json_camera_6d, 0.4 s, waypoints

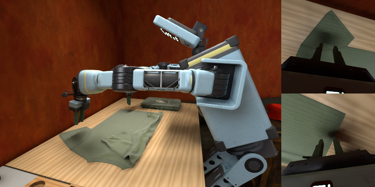R -94 74 1296, 3 98 21, -25 -19 95, 31. L -331 147 870, -16 95 25, 30 -20 93, 34. Base. Camera 427, 1 -98 -21
{"right": {"position": [-0.094, 0.074, 1.296], "rotation": [-0.968, 0.080, -0.239, -0.250, -0.193, 0.949], "gripper": 0.031}, "left": {"position": [-0.331, 0.147, 0.870], "rotation": [-0.939, -0.225, 0.259, 0.304, -0.197, 0.932], "gripper": 0.034}, "base": [0.000, 0.000, 0.000]}

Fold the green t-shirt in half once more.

{"right": {"position": [-0.131, 0.085, 1.315], "rotation": [-0.731, 0.149, -0.666, -0.682, -0.144, 0.717], "gripper": 0.031}, "left": {"position": [-0.378, 0.168, 0.887], "rotation": [-0.895, -0.396, 0.205, 0.304, -0.203, 0.931], "gripper": 0.034}, "base": [0.000, 0.000, 0.000]}
